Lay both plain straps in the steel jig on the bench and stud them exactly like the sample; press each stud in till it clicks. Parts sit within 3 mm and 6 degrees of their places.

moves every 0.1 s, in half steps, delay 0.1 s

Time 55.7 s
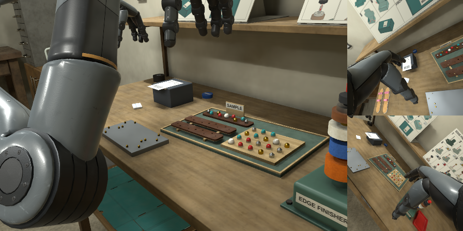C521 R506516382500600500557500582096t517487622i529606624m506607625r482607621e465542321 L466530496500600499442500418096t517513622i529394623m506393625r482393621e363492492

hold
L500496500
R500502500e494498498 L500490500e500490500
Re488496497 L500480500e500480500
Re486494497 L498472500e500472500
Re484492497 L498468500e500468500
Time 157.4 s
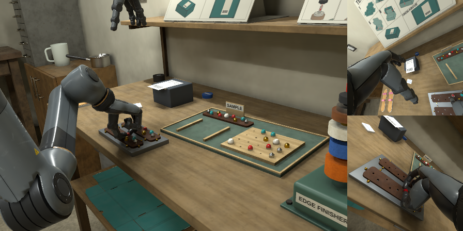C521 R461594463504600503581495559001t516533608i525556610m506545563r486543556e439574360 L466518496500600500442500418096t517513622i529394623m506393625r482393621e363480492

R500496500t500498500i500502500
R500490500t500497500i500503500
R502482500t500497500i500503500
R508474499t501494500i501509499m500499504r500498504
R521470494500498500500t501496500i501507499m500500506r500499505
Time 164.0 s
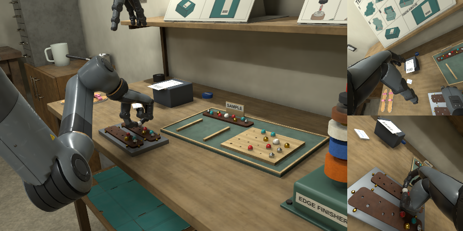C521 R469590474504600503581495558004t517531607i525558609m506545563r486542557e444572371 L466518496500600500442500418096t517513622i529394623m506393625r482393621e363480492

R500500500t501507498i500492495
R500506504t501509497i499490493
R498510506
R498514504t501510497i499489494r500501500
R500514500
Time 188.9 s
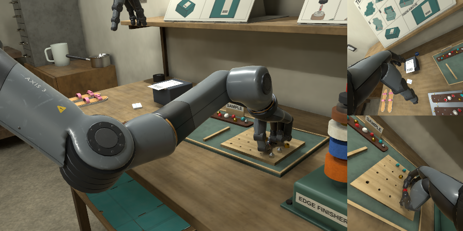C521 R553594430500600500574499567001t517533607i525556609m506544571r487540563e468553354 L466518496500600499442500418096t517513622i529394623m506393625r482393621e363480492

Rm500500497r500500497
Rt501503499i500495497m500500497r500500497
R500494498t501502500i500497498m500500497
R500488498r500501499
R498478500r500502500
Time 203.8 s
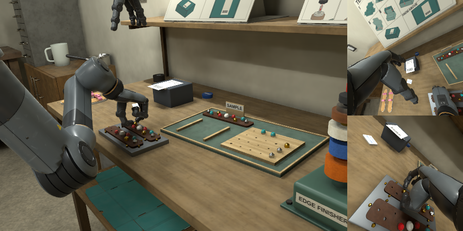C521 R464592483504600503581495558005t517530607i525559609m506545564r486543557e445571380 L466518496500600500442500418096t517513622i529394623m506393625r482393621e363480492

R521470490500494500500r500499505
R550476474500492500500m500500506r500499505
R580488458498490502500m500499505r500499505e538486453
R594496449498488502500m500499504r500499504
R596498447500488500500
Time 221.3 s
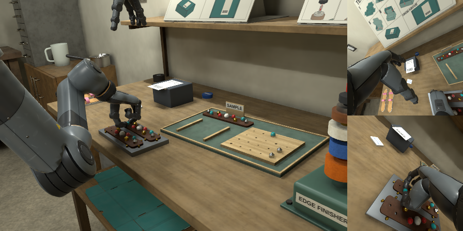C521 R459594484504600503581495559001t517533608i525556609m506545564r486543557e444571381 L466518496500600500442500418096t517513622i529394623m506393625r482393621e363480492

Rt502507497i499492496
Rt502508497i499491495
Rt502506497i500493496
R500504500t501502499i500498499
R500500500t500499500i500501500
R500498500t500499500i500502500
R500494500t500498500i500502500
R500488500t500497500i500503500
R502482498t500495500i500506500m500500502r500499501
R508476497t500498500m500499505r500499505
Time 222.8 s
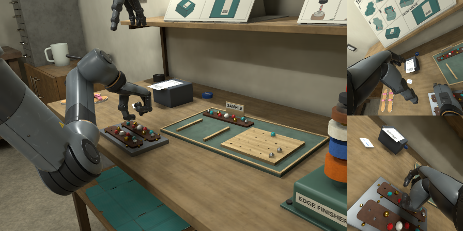C521 R472586480504600503580495560008t517529608i525564609m506543573r487541565e451568376 L466518496500600499442500418096t517513622i529394623m506393625r482393621e363480492

R599500464
R597500465500498500500
R597500463500498500500
R597500461500498500500
R597500463500498502500
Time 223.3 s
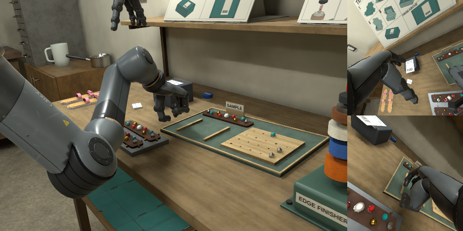C521 R499586469503600502578497562008t517529608i525564609m506544574r487540566e459564368 L466518496501600499442500418096t517513622i529394623m506393625r482393621e363480492

R597500463500498502500
R597498463500498500500e531472482
R597498463498498500500
R597498463498498500500
R597500463500496500500
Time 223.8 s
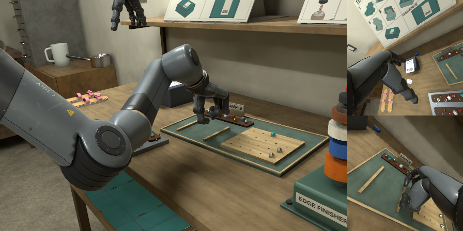C521 R526586459501600501577499564008t517529608i525564609m506544574r487540566e467556364 L466518496500600500442500418096t517513622i529394623m506393625r482393621e363480492

R597500463
R597500463500498500500
R597500463
R593502465500498498500
R568512475
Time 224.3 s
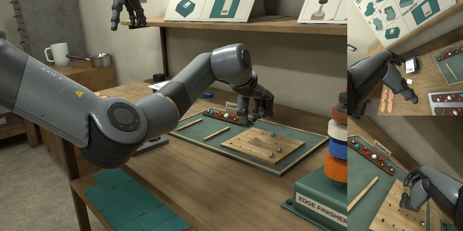C521 R553587450500600500575500566008t517529608i525564609m506544574r487540566e474547368 L466518496500600500442500418096t517513622i529394623m506393625r482393621e363480492

R539520485500498500500
R515516493
hold
hold
hold
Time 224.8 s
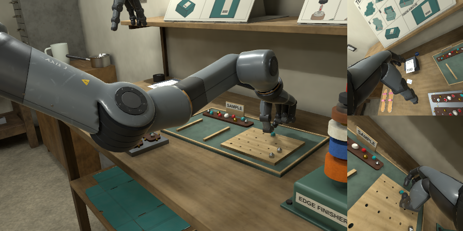C521 R560590447500600500574500567008t517529608i525564609m506544574r487540566e475546371 L466518496500600500442500418096t517513622i529394623m506393625r482393621e363480492

hold
R500516500
R500528500t500502500i500497500
R500524500t500504500i500495500
R500510500i500495500
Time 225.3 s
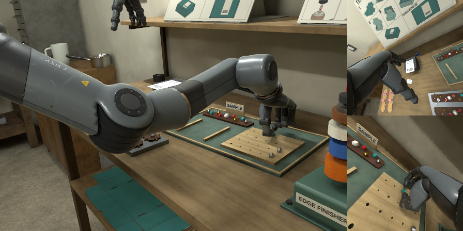C521 R560593447500600500574500567007t517530608i525563609m506544574r487540566e475546371 L466518496500600500442500418096t517513622i529394623m506393625r482393621e363480492

Rt500503500i500495500
Rt500502500i500495500
Rt500502500i500497500
Rt500500499i500499499
Rt501502498i500497497m500500498r500500498
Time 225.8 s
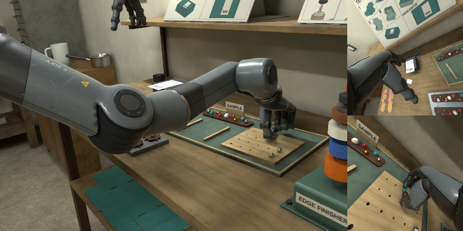C521 R560594447500600500574500567001t517533608i525557610m506544574r487540566e474547372 L466518496500600500442500418096t517513622i529394623m506393625r482393621e363480492

Rt501504497i500495496m500500497r500500497
R500500500m500500497r500500497
Rt500505498i499493497m500500497r500500497
Rm500500497r500500497
R498492500t501503499i500495498m500500497r500500497
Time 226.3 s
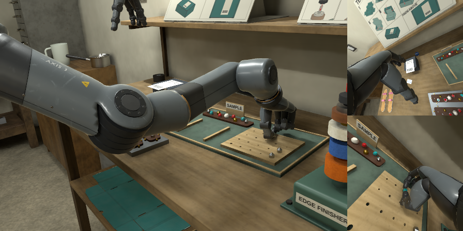C521 R560594447500600500574500567000t517533607i525557609m506544570r487540562e474547372 L466518496500600499442500418096t517513622i529394623m506393625r482393621e363480492

R498484500t501502500i500497499m500500497r500500497
R496472500i500497498r500501498
R486464503
R455470513r500501501
R422480520
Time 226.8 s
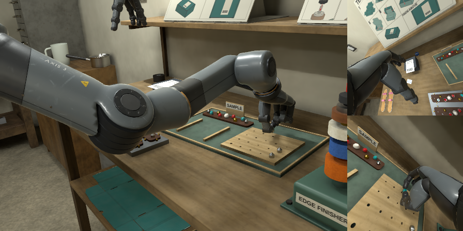C521 R558588447500600501574499567000t517533607i525556609m506544567r487541559e474547368 L466518496500600499442500418096t517513622i529394623m506393625r482393621e363480492

R404490525500502500500
R398496526t501503499i500496498
R394500528500502500500t501504499m500501499r500500499
R394502528500504500500t501504498i500495497m500501498r500501498e471528482
R396502528t501505498
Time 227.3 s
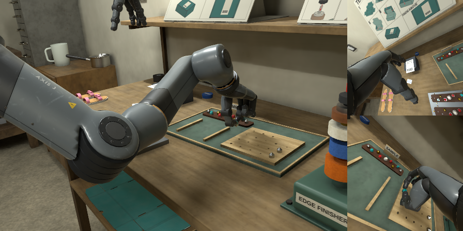C521 R531586454502600501576498565001t517533607i525556609m506544566r487542559e466556361 L466518496500600499442500418096t517513622i529394623m506393625r482393621e363480492

R396500528500502500500i500494497m500500498r500501498
R396500528500502500500
R396500528500502500500t501506498i500493496
R396500526500502500500r500500499
R396500526502502500500
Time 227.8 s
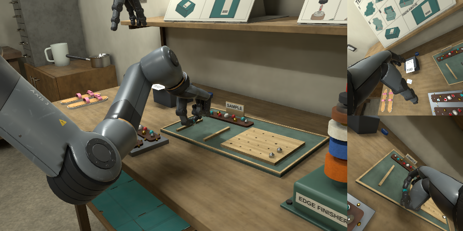C521 R503586461502600501577497563001t517533607i525556609m506544564r486543557e458564361 L466518496500600499442500418096t517513622i529394623m506393625r482393621e363480492

R396500526502502500500
R396500528500502500500e476518522
R397500528500502500500e478516526
R398500526500502500500e474518530
R396500526500502500500e469518534
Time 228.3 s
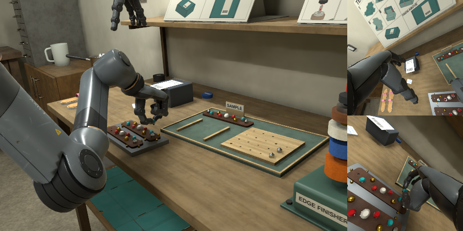C521 R474586469503600502579496561001t517533607i525556609m506544564r486543556e450569367 L466518496500600500442500418096t517513622i529394623m506393625r482393621e363480492

R398500526500502500500e469516538
R404502525500502500500e469514538
R416508522500502500500e469510532
R443516516500502500500
R471520508500502500500
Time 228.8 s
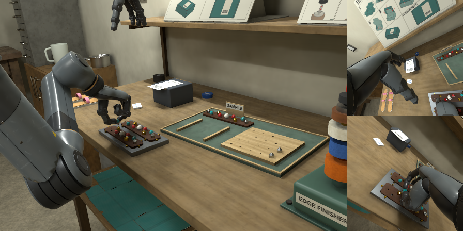C521 R451587475504600503580495560001t517533607i525556609m506544564r486543556e443572375 L466518496500600500442500418096t517513622i529394623m506393625r482393621e363480492

R490516501t501505498
R498506500t500503499i499495497
Ri500496498m500500501r500499502
Rm500500502
Ri500495497r500499502
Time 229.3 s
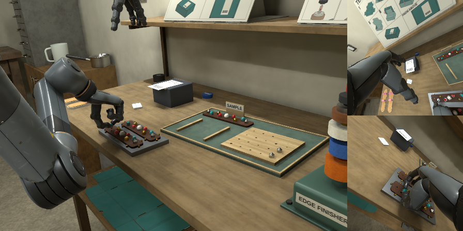C521 R447590476504600503581495559001t517533607i525556609m506544564r487542557e441573375 L466518496500600500442500418096t517513622i529394623m506393625r482393621e363480492

R498504500t501504499r500500501
R498508502i499494497m500500499r500501500
R500512502t501505499r500501499
R500514500
Rm500500499r500500499
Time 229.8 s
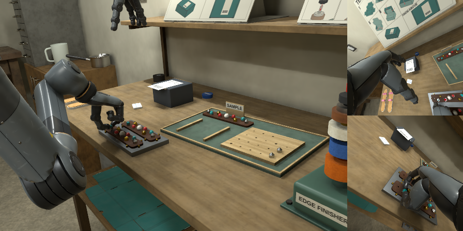C521 R447592476504600503581495559001t517533608i525556610m506544565r487543558e441573375 L466518496500600500442500418096t517513622i529394623m506393625r482393621e363480492

R500504500r500500499
hold
hold
R500506500
R500510500
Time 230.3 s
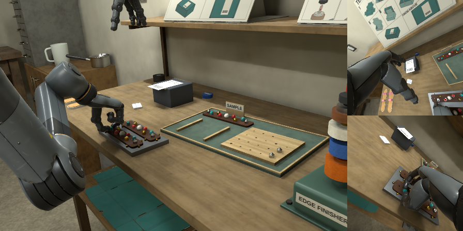C521 R447593476504600503581495559000t517533608i525556610m506544564r486543557e441573375 L466518496500600500442500418096t517513622i529394623m506393625r482393621e363480492

Ri500494495
R500508500t502506498i500492495
Rt502507498
Rt502508497i499491494
Rt501506498i499492496
R500502500t501502500i500497499
R500500500t500499500i500501500
R500498500t500498500
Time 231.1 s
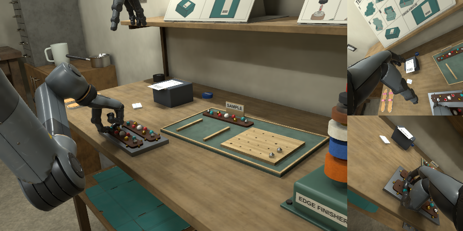C521 R447593476504600503581495559000t517533608i525556610m506544564r486543557e441573375 L466518496500600500442500418096t517513622i529394623m506393625r482393621e363480492

R500496500t500497500i500503500
R500490500t500497500i500503500
R502482498t500496500i500507500m500499503r500499502
R508474495500498500500t500498500m500500506r500499505
R519472489500496500500t501500500i500503499m500499507r500499505
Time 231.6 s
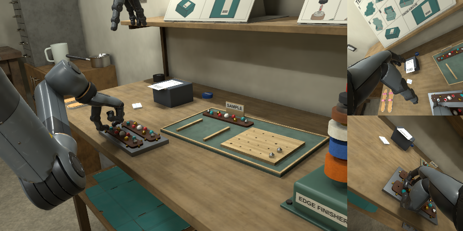C521 R447590476504600503581495559007t517529607i525562609m506544566r487542558e441573375 L466518496500600499442500418096t517513622i529394623m506393625r482393621e363480492

R548478474500492500500m500500506r500499506
R578486458500490500500m500500505r500499505e538486447
R590494451500490502500
R592498449500490502500
R590500449498490500500r500500501
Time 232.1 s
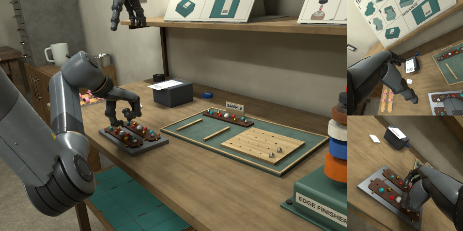C521 R465586466503600503575496566008t517529607i525563609m506544574r487540566e449570362 L466518496500600500442500418096t517513622i529394623m506393625r482393621e363480492

R588500451498490500500
R590500451500490500500
R592500451500490500500
R590500449500490500500e524468452
R590500449498492500500e524466456
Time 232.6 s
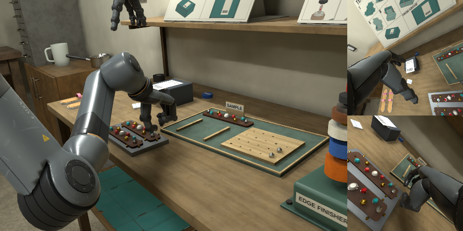C521 R490586453502600502568497573007t517530607i525563609m506544574r487540567e455562346 L466518496500600499442500418096t517513622i529394623m506393625r482393621e363480492

R590500451498492500500
R590500451500490500500
R590500451500490500500
R590500449500490502500
R592500449500490500500
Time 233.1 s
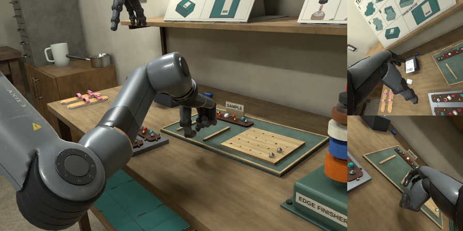C521 R512586440502600501562498578007t517530607i525563609m506544574r487540567e460555339 L466518496500600499442500418096t517513622i529394623m506393625r482393621e363480492

R590500451498490500500
R590498451498492500500
R590498451500492500500
R590502451500490500500
R586504453498490500500
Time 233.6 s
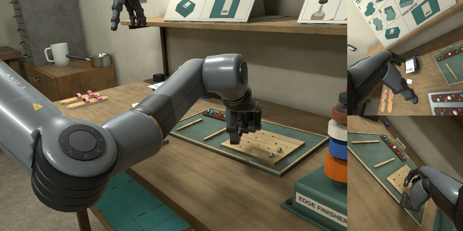C521 R537586427500600501554499584007t517530607i525563609m506544574r487540567e466547338 L466518496500600500442500418096t517513622i529394623m506393625r482393621e363480492

R563512463498492500500
R538518479500494500500
R517514491
hold
hold
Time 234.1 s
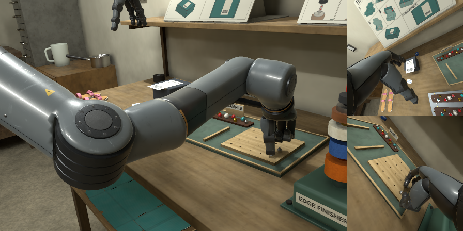C521 R552590419500600501548500588007t517530607i525563609m506544574r487540567e471543342 L466518496500600500442500418096t517513622i529394623m506393625r482393621e363480492

hold
hold
R500518500
R500532500t500502500i500498500
R498526500t500504500i500496500
